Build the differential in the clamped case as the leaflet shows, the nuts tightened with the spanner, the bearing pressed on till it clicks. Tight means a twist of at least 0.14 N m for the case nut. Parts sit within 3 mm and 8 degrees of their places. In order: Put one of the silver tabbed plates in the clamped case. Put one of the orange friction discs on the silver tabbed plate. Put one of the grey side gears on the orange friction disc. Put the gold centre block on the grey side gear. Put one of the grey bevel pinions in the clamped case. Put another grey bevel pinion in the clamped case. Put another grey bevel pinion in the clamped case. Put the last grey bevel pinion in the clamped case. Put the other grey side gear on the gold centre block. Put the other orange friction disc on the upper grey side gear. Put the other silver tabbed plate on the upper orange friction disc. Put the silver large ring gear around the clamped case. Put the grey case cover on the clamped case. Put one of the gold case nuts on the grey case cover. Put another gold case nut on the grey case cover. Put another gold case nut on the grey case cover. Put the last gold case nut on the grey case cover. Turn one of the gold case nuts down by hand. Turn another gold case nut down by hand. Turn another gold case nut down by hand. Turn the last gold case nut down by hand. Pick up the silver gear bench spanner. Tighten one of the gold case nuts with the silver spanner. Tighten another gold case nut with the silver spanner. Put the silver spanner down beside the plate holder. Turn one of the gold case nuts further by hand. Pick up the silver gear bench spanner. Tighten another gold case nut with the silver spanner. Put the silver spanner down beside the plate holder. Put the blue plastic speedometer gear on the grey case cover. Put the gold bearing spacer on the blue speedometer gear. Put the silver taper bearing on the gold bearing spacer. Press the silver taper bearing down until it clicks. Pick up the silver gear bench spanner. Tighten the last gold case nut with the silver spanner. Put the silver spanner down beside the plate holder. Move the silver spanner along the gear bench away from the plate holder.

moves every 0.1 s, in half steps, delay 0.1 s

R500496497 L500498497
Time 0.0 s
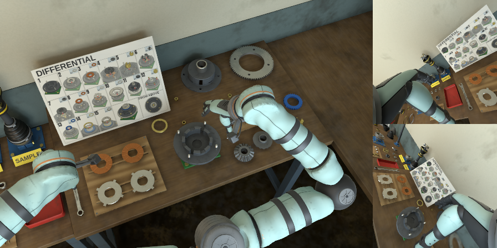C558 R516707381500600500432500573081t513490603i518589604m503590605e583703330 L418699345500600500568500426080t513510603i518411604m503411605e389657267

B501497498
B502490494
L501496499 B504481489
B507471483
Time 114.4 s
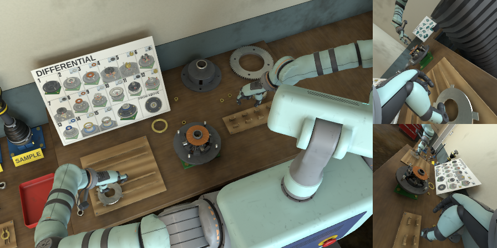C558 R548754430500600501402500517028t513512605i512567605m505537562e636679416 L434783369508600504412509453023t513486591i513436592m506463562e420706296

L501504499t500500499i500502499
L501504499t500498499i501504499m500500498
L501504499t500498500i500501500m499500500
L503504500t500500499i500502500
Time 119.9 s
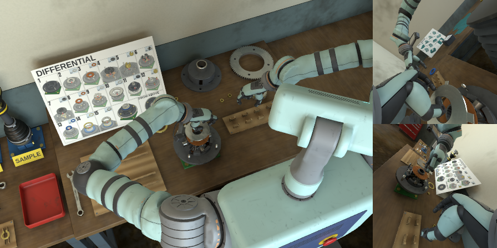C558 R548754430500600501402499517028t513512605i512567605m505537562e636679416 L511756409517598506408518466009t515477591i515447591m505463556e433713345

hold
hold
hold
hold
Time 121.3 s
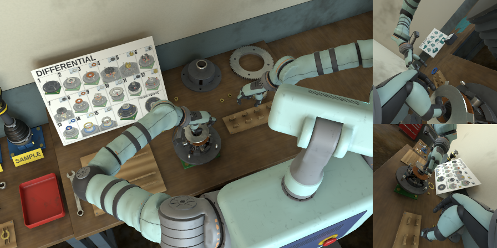C558 R548754430500600501402499517028t513512605i512567605m505537562e636678416 L510759409521597512410523464009t515477591i515447591m505463556e433716342

L503508500501498499500
L506506500
L506502500
L504498499
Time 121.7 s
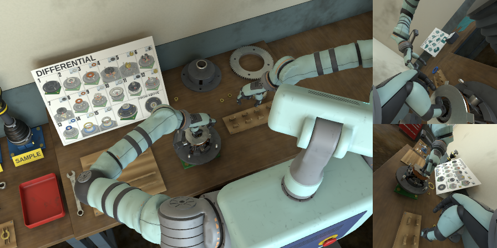C558 R548754430500600501402499517028t513512605i512567605m505537562e636678416 L511761409521597513410525463009t515477591i515447591m505463556e433718342

hold
Lt499497498i501503499
hold
hold
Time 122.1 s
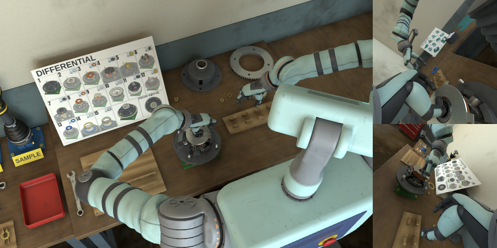C558 R548754430500600501402500517028t513512605i512567605m505537562e636678416 L511761409521597513410525463009t515477591i515447591m505463556e434718342

hold
Lt499499499i500502499
Lt501500500i499500500
Lt500501500i500499500
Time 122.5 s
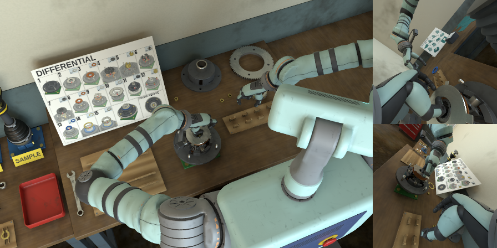C558 R548754430500600501402500517028t513512605i512567605m505537562e636678416 L511761409521597513410525463009t514477591i515447591m505463556e434718342

Lt500502500i500498500
Lt499503500i500497500
Lt500503500i500497500
Lt499509500i499491500m500500502
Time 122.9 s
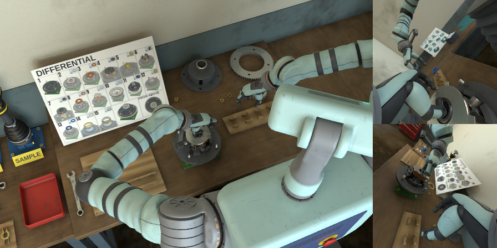C558 R548754430500600501402499517028t513512605i512567605m505537562e636678416 L512761410521597513410525463013t514480591i515444591m505463556e434718342

Lt498513499i498488500m500500504
Lt497514499m500500505
Lt497510498
Lt500503499m500500502
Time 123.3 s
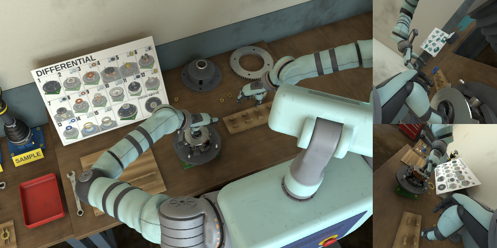C558 R548754430500600501402499517028t513512605i512567605m505537562e636678416 L512761410521597513410525463032t512493591i513432591m505464561e434718342

Li500499500
hold
L503498500t501500499
L506498500t501499499
L507496499
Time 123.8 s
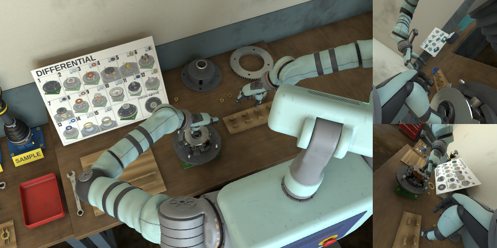C558 R548754430500600501402500517028t513512605i512567605m505537562e636678416 L512761410521597513410525463032t512492591i513432591m505464562e434718343

L507496499t501499499
L506496500t500499500
L504496499t500499500
L504496499
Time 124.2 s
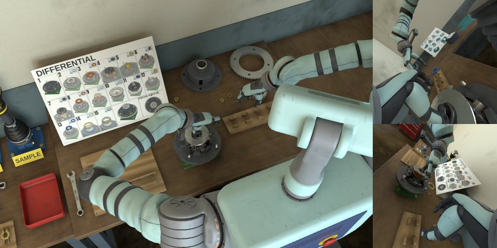C558 R548754430500600501402499517028t513512605i512567605m505537562e636678416 L513761410521597513410525463031t513491591i513432591m505464562e434718343

hold
Lt500498499
L501496499
hold
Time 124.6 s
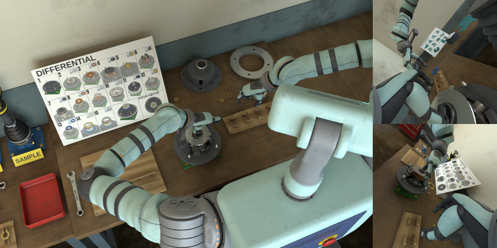C558 R548754430500600501402500517028t513512605i512567605m505537562e636678416 L513761410521597513410525463030t513490591i513432591m505464562e435718343

hold
L503490500t501504504i500494505
L506484500t501511510i500491509
L504486499t499509509
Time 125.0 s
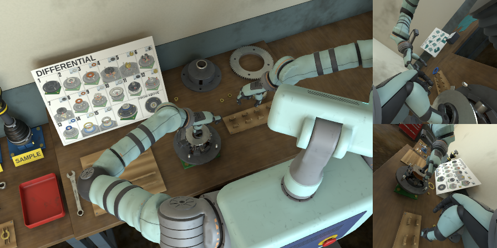C558 R548754430500600501402500517028t513512605i512567605m505537562e636678416 L514759411521597513410525463037t514494596i513426597m505464562e435717344

L503490497t499505504
L501492499
hold
hold
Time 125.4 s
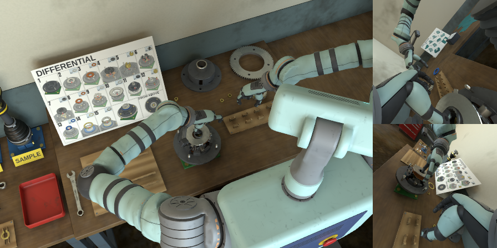C558 R548754430500600501402499517028t513512605i512567605m505537562e636678416 L514758411521597513410525463043t513499600i513422600m505464562e435716345

hold
L500490497
L500482497
L500480497
L500482497
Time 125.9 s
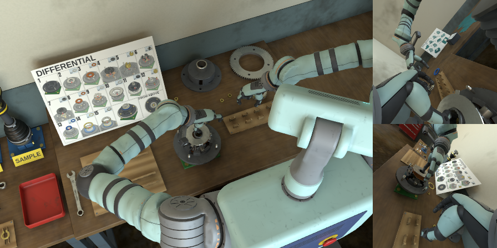C558 R548754430500600501402499517028t513512605i512567605m505537562e636678416 L514756411521597513410525463043t513499600i513422600m505464562e434715345

L500488497
hold
hold
hold
Lt511494502i500493500m500500505
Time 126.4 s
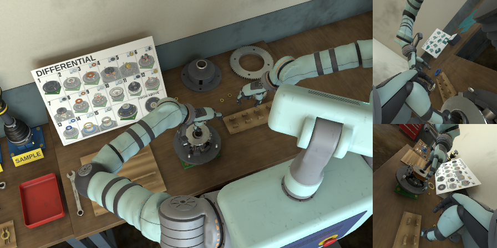C558 R548754430500600501402499517028t513512605i512567605m505537562e636678416 L514755411521597513410525463043t513499600i513422600m505464562e434714345

Lt535475499i503484498m499491526
Lt547455487i506468489m498456543
Lt536440472i507470487m498419524
Lt506438463i507477485m500418495
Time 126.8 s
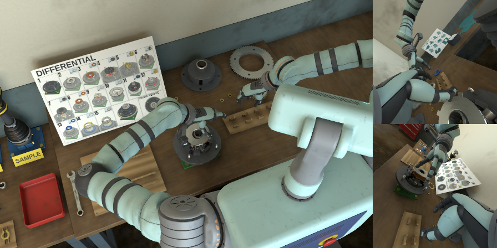C558 R548754430500600501402499517028t513512605i512567605m505537562e636678416 L514755411521597513410525463039t562459590i518392592m503422607e434714345

Lt486454471
Lt484476486m501488492
Lt492495499i498507508m500505504
Lt495510508i492532522m499536517
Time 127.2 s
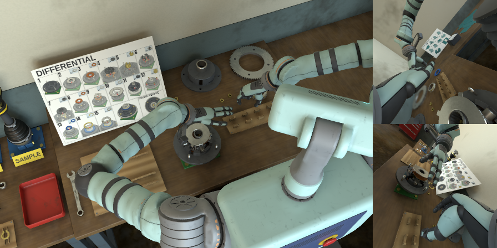C558 R548754430500600501402499517028t513512605i512567605m505537562e636678416 L514755411521597513410525463022t551416563i522383585m504378592e434714345

Lt490524512i492560523m500573501
Lt479534507i496564512m501576470
Lt472536496i500547500m502548461
Lt480524494i501523497
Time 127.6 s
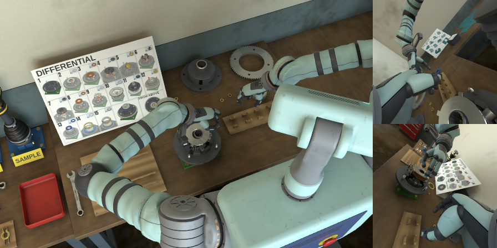C558 R548754430500600501402499517028t513512605i512567605m505537562e636678416 L514755411521597513410525463000t530448573i514451607m504461575e434714345

Lt489512496i500509498
Lt495506498i500504499m500501494
Lt498503499
L492498494500502500500
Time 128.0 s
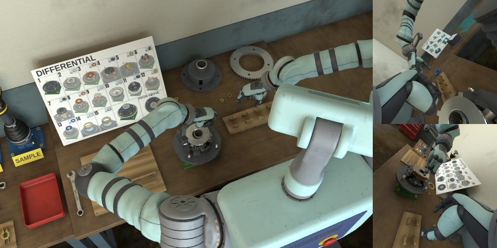C558 R548754430500600501402499517028t513512605i512567605m505537562e636678416 L514755411521597513410525463000t519462568i514459605m505463564e434714345

L481498490499504499500t499501499
L465500485497504497500
L456500481496504496500
L463500482496504498500
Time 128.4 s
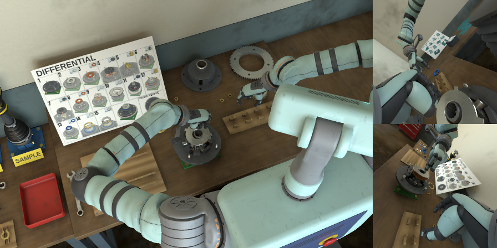C558 R548754430500600501402499517028t513512605i512567605m505537562e636678416 L508755408524597511410526466000t518463567i515460605m505463563e431714340

L475500487497502500500
L488498495499502499500
hold
L501498499
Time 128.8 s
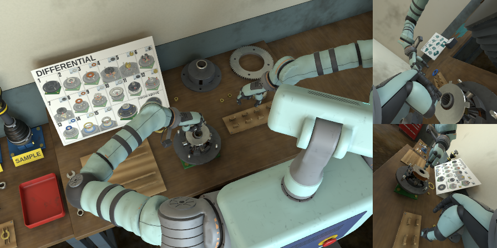C558 R548754430500600501402500518028t513512605i512567605m505537562e636678416 L504755407525596509409526467000t518463567i515460605m505463563e429714338

hold
hold
L500506497
L499514496
L499518496
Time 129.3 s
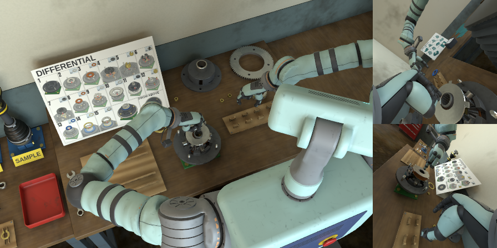C558 R548754430500600501402499517028t513512605i512567605m505537562e636678416 L504757406525596509409526467000t518463567i515460605m505463563e430715338

L497518497
L497518497
L496514496
L495508494
